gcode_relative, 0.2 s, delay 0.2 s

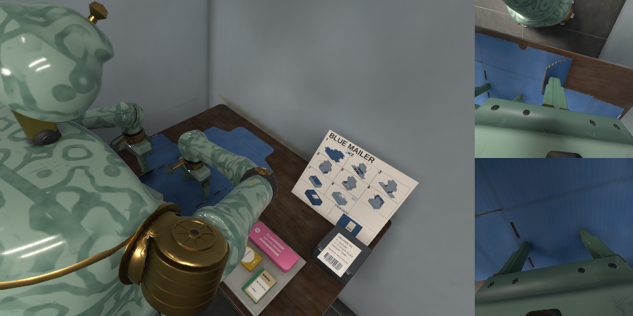R 466 32 735, 1 0 -100, 27 96 0, 100. L 405 204 782, -6 -18 -98, 27 94 -19, 0. Base. Camera -45 -363 1532, 64 31 -71, 50 -86 8

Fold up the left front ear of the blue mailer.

T1 G91 G1 X0.0 Y0.0 Z0.0 A0.0 B0.0 C0.0 S100.0
T2 G91 G1 X-1.9 Y-5.5 Z-12.4 A-0.8 B0.3 C0.1 S0.1
